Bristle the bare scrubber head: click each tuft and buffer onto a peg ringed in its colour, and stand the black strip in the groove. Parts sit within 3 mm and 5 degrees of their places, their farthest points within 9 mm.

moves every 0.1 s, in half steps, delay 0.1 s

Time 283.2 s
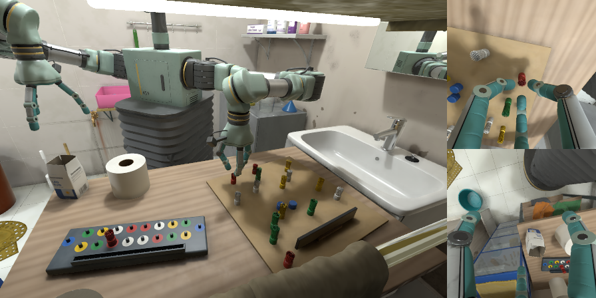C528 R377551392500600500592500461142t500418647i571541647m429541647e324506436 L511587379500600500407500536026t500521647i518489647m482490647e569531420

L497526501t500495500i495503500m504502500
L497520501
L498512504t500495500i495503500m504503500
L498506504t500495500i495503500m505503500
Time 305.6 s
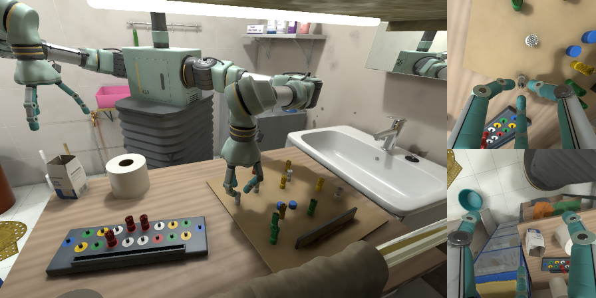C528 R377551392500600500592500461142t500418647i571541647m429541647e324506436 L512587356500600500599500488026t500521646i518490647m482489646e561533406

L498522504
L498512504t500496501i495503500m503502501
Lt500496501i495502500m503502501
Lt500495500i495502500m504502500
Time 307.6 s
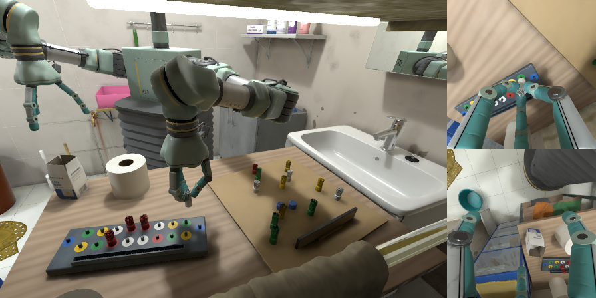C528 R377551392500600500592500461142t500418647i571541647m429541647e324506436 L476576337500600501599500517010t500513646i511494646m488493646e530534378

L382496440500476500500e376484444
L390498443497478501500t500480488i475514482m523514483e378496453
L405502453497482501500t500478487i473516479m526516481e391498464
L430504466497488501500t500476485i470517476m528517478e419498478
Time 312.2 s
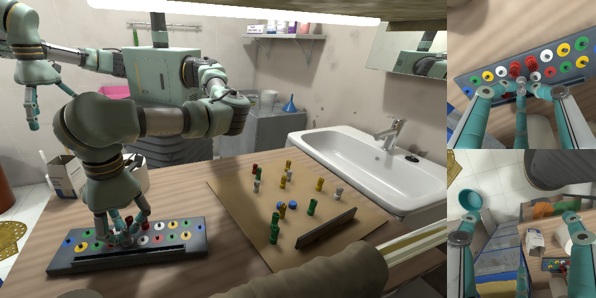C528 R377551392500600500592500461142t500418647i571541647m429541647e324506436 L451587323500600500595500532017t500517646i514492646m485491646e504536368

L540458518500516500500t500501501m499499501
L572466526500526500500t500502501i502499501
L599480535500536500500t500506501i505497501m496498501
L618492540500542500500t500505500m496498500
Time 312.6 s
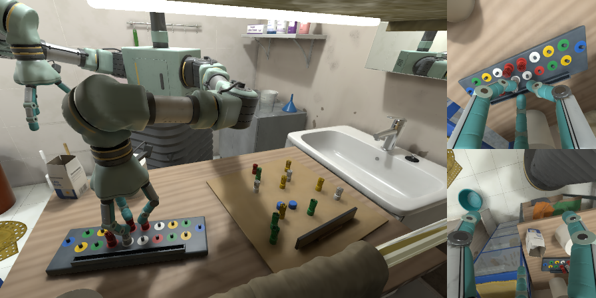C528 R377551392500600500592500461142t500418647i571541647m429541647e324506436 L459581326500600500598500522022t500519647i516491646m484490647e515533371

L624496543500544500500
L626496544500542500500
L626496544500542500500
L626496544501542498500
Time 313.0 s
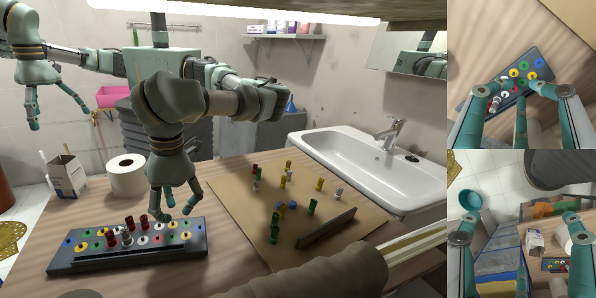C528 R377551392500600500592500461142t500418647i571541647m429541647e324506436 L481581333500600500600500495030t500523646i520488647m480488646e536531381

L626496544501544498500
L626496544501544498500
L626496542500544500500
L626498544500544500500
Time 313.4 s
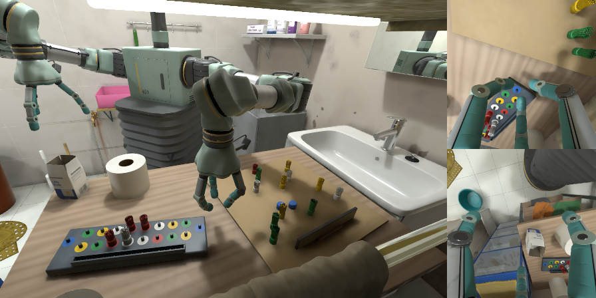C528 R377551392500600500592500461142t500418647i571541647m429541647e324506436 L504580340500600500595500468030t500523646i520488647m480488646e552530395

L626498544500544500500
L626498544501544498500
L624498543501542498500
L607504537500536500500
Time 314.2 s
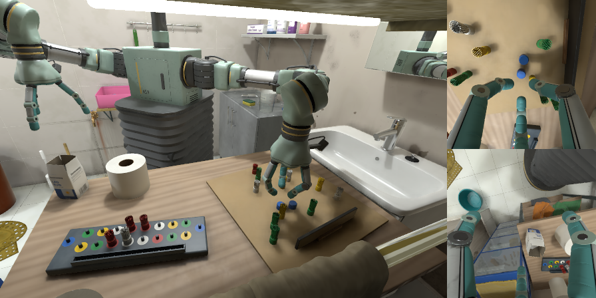C528 R377551392500600500592500461142t500418647i571541647m429541647e324506436 L542584352500600500573500432030t500523646i520488647m480488646e568529418

hold
hold
hold
L499496502
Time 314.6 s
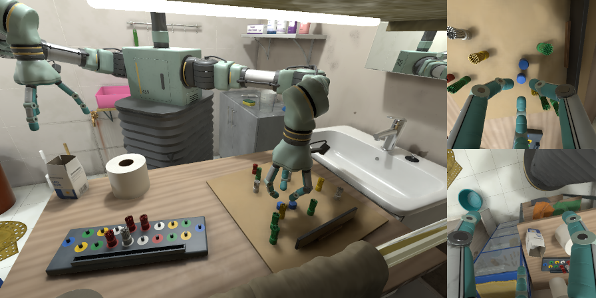C528 R377551392500600500592500461142t500418647i571541647m429541647e324506436 L542585352500600500573500432030t500523646i520488647m480488646e568529418

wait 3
L498500504
L498506504
L496518503
L497528501
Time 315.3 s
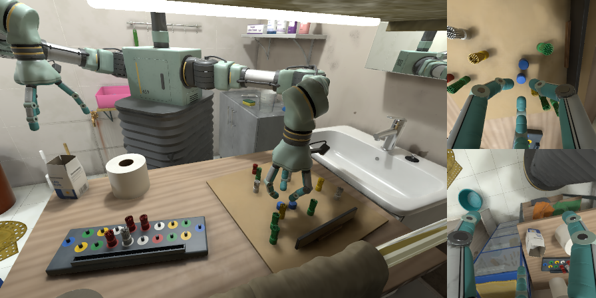C528 R377551392500600500592500461142t500418647i571541647m429541647e324506436 L542586352500600500573500432030t500523646i520488647m480488646e568529418

L496536503
L499534502
L498530504t500495500i495503499m504502500
L498522504
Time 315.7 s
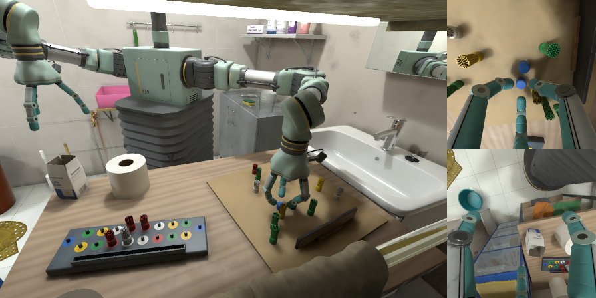C528 R377551392500600500592500461142t500418647i571541647m429541647e324506436 L541593352500600500573500432030t500523646i520488647m480488646e568530418

L499512502t500495500i495503500m504503500
Lt500495500i496502500m504503500
Lt500495500i496503500m504503500
Lt500501500i501500500m502501500
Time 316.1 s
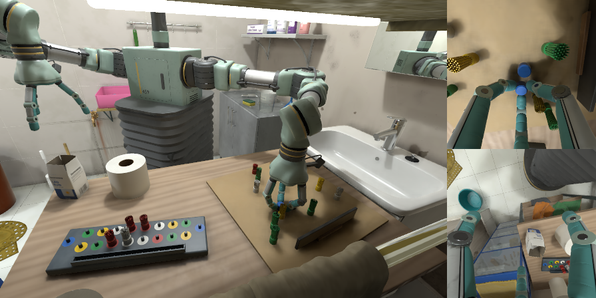C528 R377551392500600500592500461142t500418647i571541647m429541647e324506436 L541595352500600500573500432019t500517647i515491647m484491647e568530418

Lt500491496i488507494m512507494
Lt500482490i477514485m523513485
L498492504t500481489i476514484m523513484
L498482504t500483491i478513486m521512486
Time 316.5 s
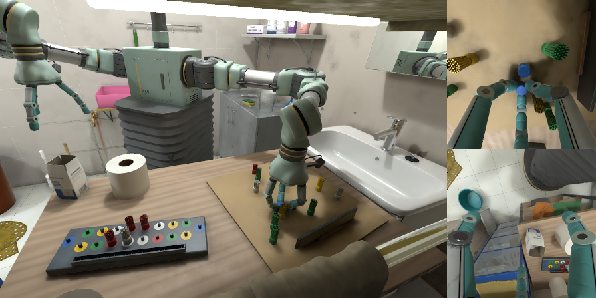C528 R377551392500600500592500461142t500418647i571541647m429541647e324506436 L542595352500600500573500432015t500515646i514492646m486492646e568530418

L498464504
L499442502
L479432497
L445434489
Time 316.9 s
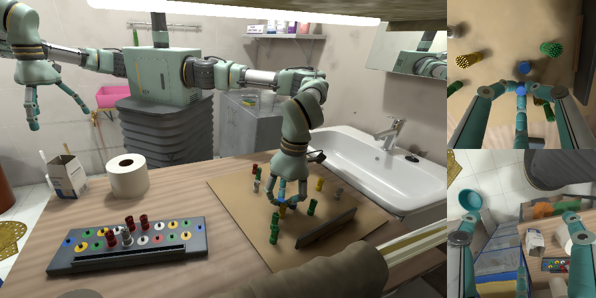C528 R377551392500600500592500461142t500418647i571541647m429541647e324506436 L541589352500600500573500432015t500515646i514492646m486492646e568529418

L408452479t500483491i477513484m522512485
L384472474t500484491i478512485m521511486
L372488470
L367496470
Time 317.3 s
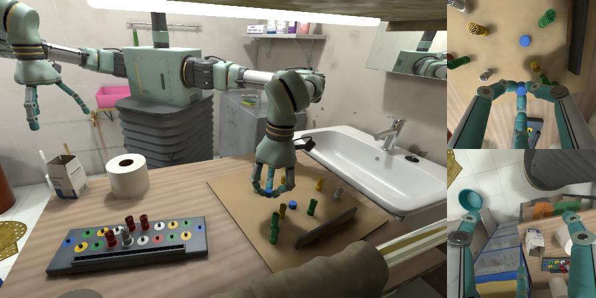C528 R377551392500600500592500461142t500418647i571541647m429541647e324506436 L525581348500600500573500431015t500515646i513492646m486492646e561530406

L369496471
L369496471
L369496471e415502414
L367498470e407500417
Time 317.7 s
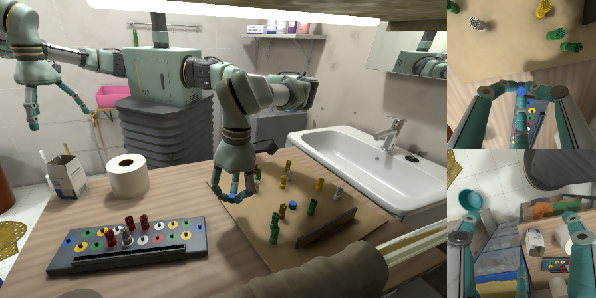C528 R377551392500600500592500461142t500418647i571541647m429541647e324506436 L502581343500600500573500432015t500515646i513492646m486492646e548531391

L367498470
L369496471
L369496471
L369496471
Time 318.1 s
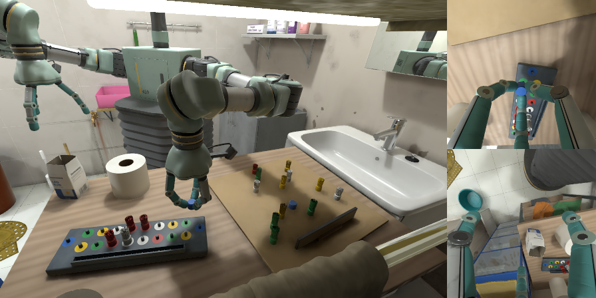C528 R377552392500600500592500461142t500418647i571541647m429541647e324506436 L478581337500600500573500432015t500515646i513492646m486492646e531531378

L369498471
L369496471
L369496471
L369496471
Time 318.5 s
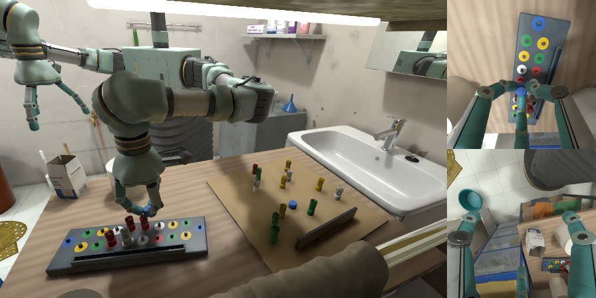C528 R377552392500600500592500461142t500418647i571541647m429541647e324506436 L455581331500600501573500432015t500515646i513492646m486492646e510531369

L369498471
L369500471
L379508474t500483491i477513484m523512485
L399518479t500481489i474515481m526513482
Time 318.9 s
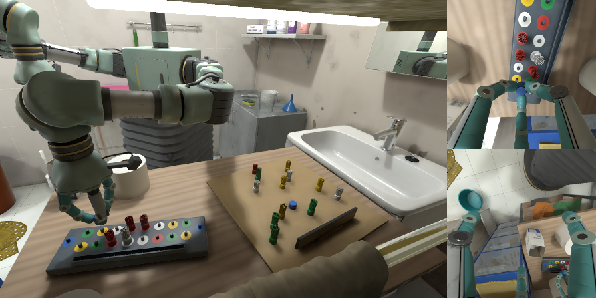C528 R377551392500600500592500461142t500418647i571541647m429541647e324506436 L431582325500600501573500432015t500515646i513492646m486492646e485530366

L429524485t500479488i472516479m528515480
L461526492t500478487i471517477m529516478
L486520497t500483491i476514484m523512485
Lt500485492i479512486m521511487
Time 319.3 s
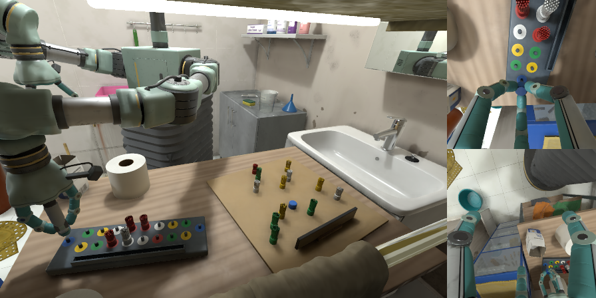C528 R377552392500600500592500461142t500418647i571541647m429541647e324506436 L419586322500600500573500432015t500515646i513492646m486492646e474532367

hold
Lm522511486
hold
hold
hold
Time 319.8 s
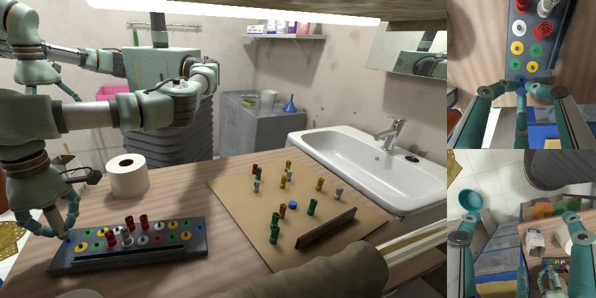C528 R377551392500600500592500461142t500418647i571541647m429541647e324506436 L419587322500600500573500432015t500515646i513492646m486492646e474532367

hold
L503498504
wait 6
L503504504
L505512503
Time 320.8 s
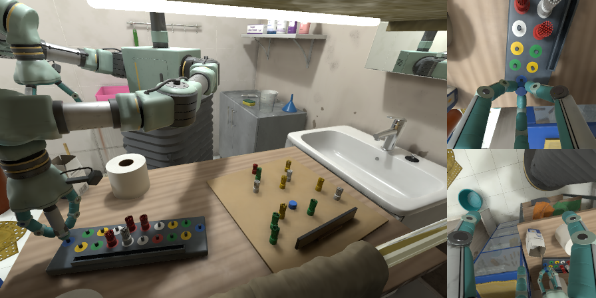C528 R377551392500600500592500461142t500418647i571541647m429541647e324506436 L419588322500600500573500432015t500515646i513492646m486492646e474532367

L505518503
L503516504
L501516503
L501516503
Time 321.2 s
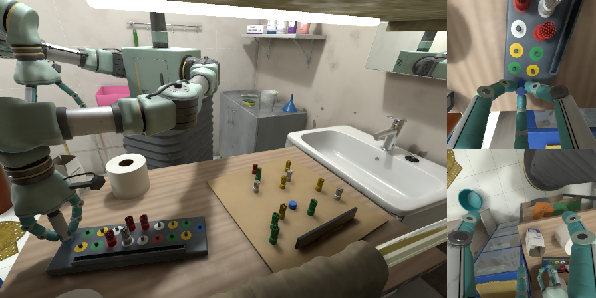C528 R377551392500600500592500461142t500418647i571541647m429541647e324506436 L419591322500600500573500432015t500515646i513492646m486492646e475535367

L501518503
L501516503
Lt500483491i476513484m523511485
Lt500481490i474514482m525513483
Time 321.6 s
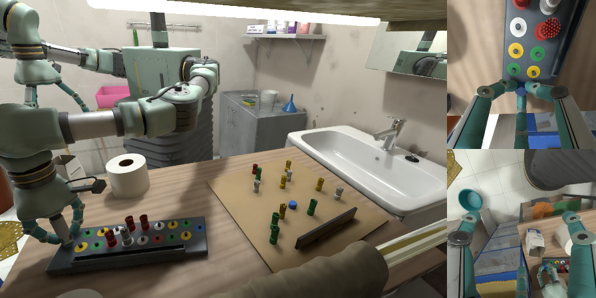C528 R377551393500600500592500461142t500418647i571541647m429541647e324506436 L419593322500600499573500432015t500515646i513492646m486492646e474536367

L501510503501500498500t500479488i471516479m528514480
Lt500478487i470516478m529515479
hold
Li470516477
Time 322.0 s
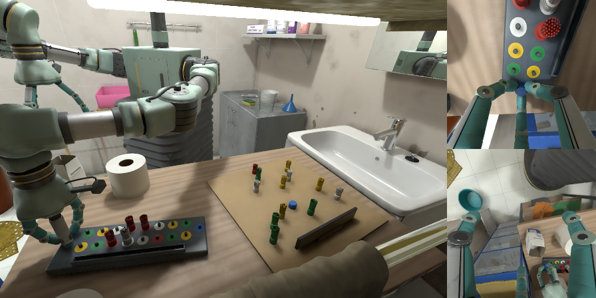C528 R377551392500600500592500461142t500418647i571541647m429541647e324506436 L419593322500600500573500432015t500515645i513492646m486492646e474536367

L503514504
L503518504
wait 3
L503520504
L503524504
Lt500478487i471517479m528516479
hold
hold
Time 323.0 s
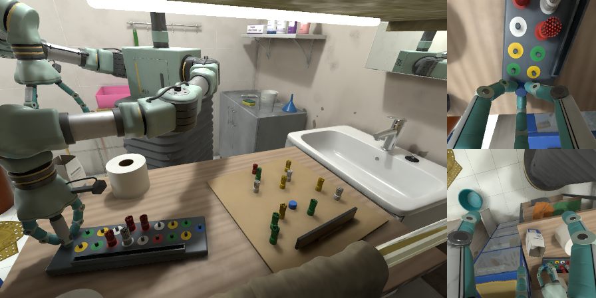C528 R377551393500600500592500461142t500418647i571541647m429541647e324506436 L419593322500600499573500432014t500514645i513492645m486493645e474536367

L503510504
L503500504t500483490i477513485m522513485
L503498504t500494497i492505496m508505496
L503498504t500501500i501500500m500499500
Lt500502500i501499500m499499500
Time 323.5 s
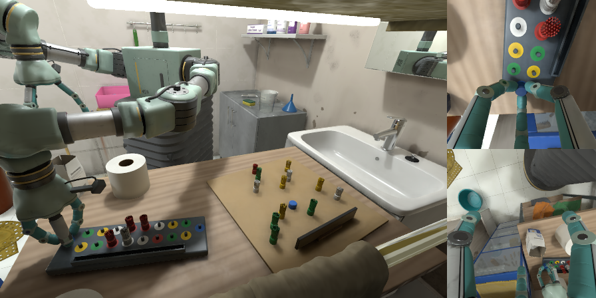C528 R377552392500600500592500461142t500418647i571541647m429541647e324506436 L419593322500600500573500432016t500516646i514492646m486492646e474535367

Lt500503500i502499500m498499500
Lt500504500i503498500m497499500
Lt500506500i505497500m495497500
Lt500505501
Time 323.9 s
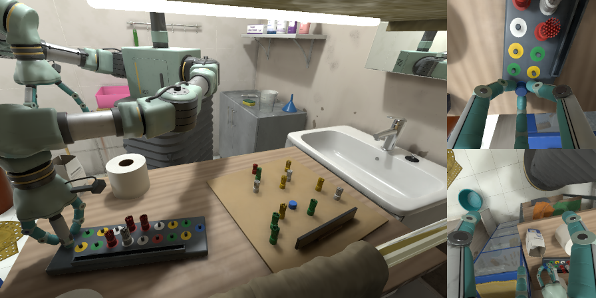C528 R377551392500600500592500461142t500418647i571541647m429541647e324506436 L419593322500600500573500432023t500520646i517490646m483491646e474536367

Lm497498501
L500496504i502499501
hold
L501490503
L501484503
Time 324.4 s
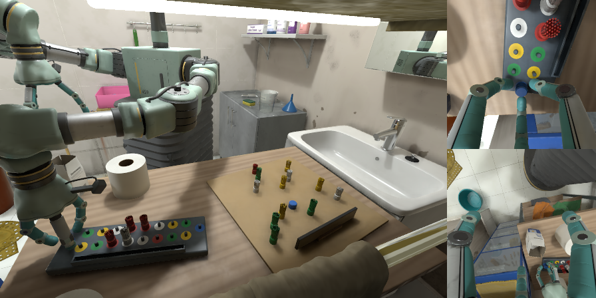C528 R377551392500600500592500461142t500418647i571541647m429541647e324506436 L419593322500600500573500432032t500524647i521487647m479488647e474536367

L501476503
L501470503t500496500i496503500m504502500
L501472503t500495500m505502500
L501480503t500495500i495503500m505503500
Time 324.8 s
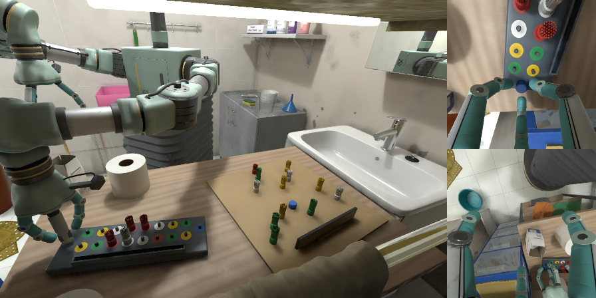C528 R377551392500600500592500461142t500418647i571541647m429541647e324506436 L419589322500600500573500432029t500522647i520489647m480489647e474533367

Lt500495500i495503500m505503500
Lt500495500i495503500m505503500
Lt500495500i495503500m505503500
L501500503t500495500i495503500m505503500
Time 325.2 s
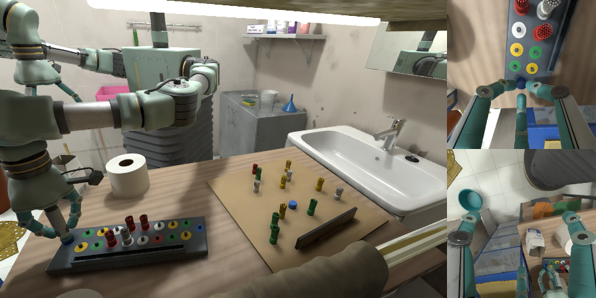C528 R377551392500600500592500461142t500418647i571541647m429541647e324506436 L419588322500600500573500432015t500515647i514492647m486492647e474532367

Lt500495500i495503500m505503500
Lt500496498i494503497m506503497
Lt500490495i486508492m514508492
Lt500499500i499500500m501500500
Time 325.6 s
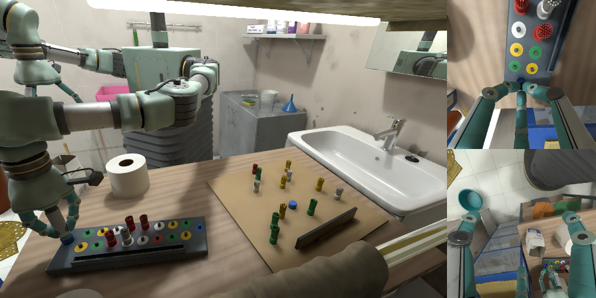C528 R377551392500600500592500461142t500418647i571541647m429541647e324506436 L419588322500600500573500432002t500509645i508496646m493496646e474532367

Lm498499502
L500498504
L500504504
L500510504
L501518503
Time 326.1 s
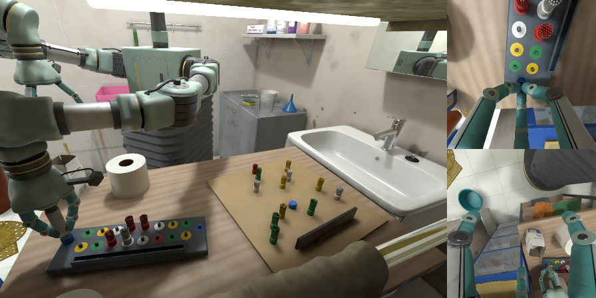C528 R377551392500600500592500461142t500418647i571541647m429541647e324506436 L419589322500600500573500432002t500509646i508495646m492496647e474533367

L501520503
L503526504m499499500
L504532502
L504534502
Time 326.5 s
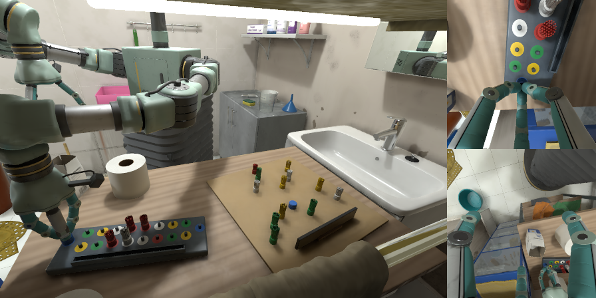C528 R377551393500600500592500461142t500418647i571541647m429541647e324506436 L419590322500600499573500432002t500510646i508496646m492496646e474534367

Li501499501
Lt500498499i499500500m502500500
Lt500495498i495503498m506502498
hold
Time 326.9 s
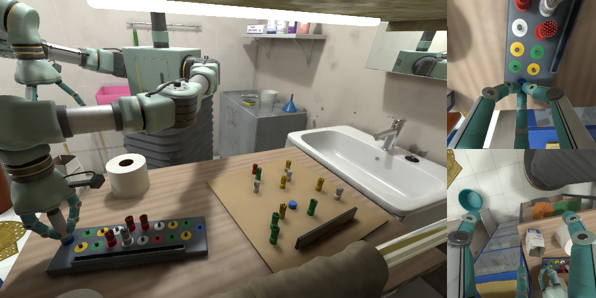C528 R377551393500600500592500461142t500418647i571541647m429541647e324506436 L419590322500600499573500432001t500509646i507496645m493496645e474534367

L504526502
L503512504
L503496504i496502498m504502498
L503486504t500500499i500500499m500500499
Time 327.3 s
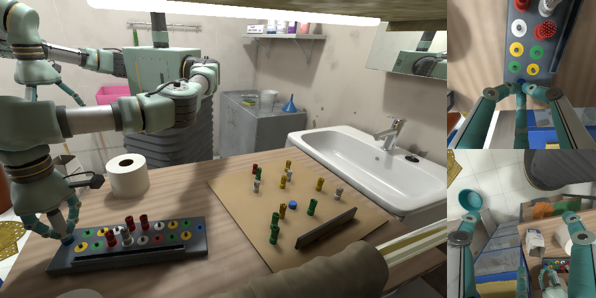C528 R377552392500600500592500461142t500418647i571541647m429541647e324506436 L419590322500600500573500432000t500509646i506497645m494496645e474534367

L503478504t500507500i506496501m494497501
L502478505t500511501i510494502m489494502
L502484505t500510501i510494502m490494502
hold
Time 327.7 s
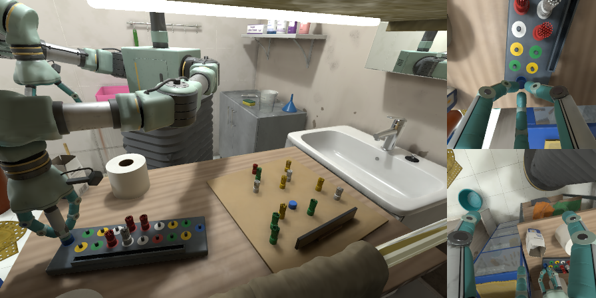C528 R377551392500600500592500461142t500418647i571541647m429541647e324506436 L419587322500600500573500432019t500518646i515492646m485492646e474532367

hold
hold
L501496503t500503500i503498500m497498500
L506488505
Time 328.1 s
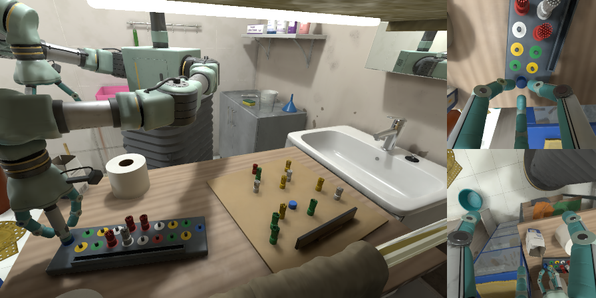C528 R377551392500600500592500461142t500418647i571541647m429541647e324506436 L419587322500600500573500432026t500521646i518490647m482489647e474532367

L513480509m498499500
L532476516500502500500
L554476526500504500500
L581480540500508500500
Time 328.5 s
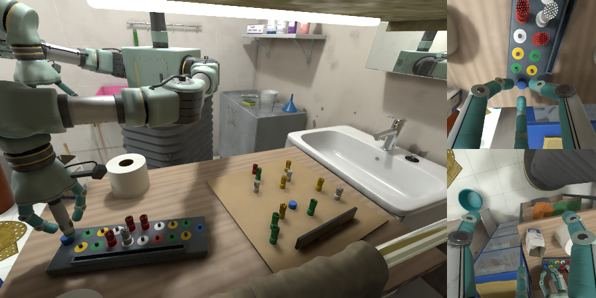C528 R377551392500600500592500461142t500418647i571541647m429541647e324506436 L424584324500600500572500431030t500523646i520488647m480488647e481530366

L601484548500510500500
L615490552502512501500
L620496555502512501500
L623498554502512501500
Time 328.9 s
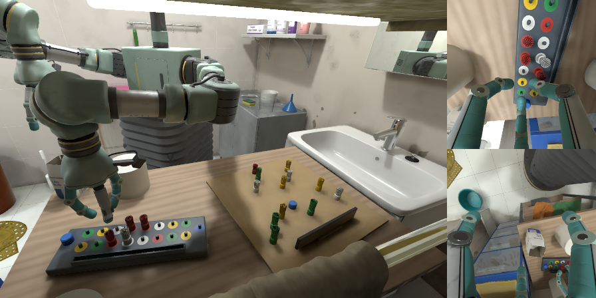C528 R377551392500600500592500461142t500418647i571541647m429541647e324506436 L443582333500600500567500426030t500523646i520488647m480488647e504530368

L624498552501512498500
L626496548501512498500
L624496547501512498500
L626496544502512501500
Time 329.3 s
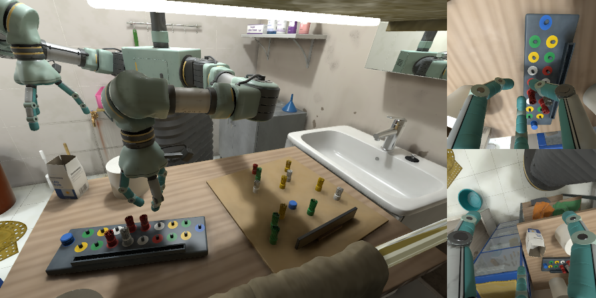C528 R377551392500600500592500461142t500418647i571541647m429541647e324506436 L466582341500600499562499421030t500523646i520488647m480488647e527530376

L625498539502512501500
L628498534500512500500
L627498531501512498500
L629496528501512498500
